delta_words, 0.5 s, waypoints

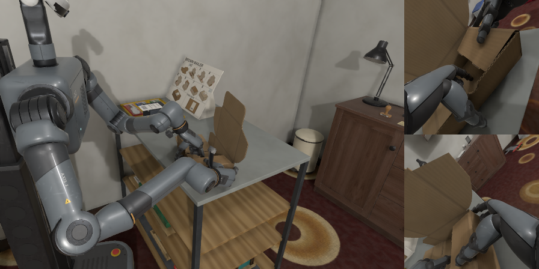R 96 565 837, -14 28 95, 92 38 2, 71, tips 17 -13 122, 29 106 123, 6 44 75, -13 40 67. L -21 602 940, -14 99 9, -99 -13 -5, 63, tips 18 8 122, 28 -100 125, 6 -44 75, -13 -40 67. Base. Camera 1447, 2 46 89, 100 -5 0

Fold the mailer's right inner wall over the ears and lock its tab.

R down 14 tipright 1 close 16t500507502i499487504m500500497r500500497 L left 2 down 10 away 1 tipleft 3 close 15t500500499i499510502m500500500r500500500 B500500500
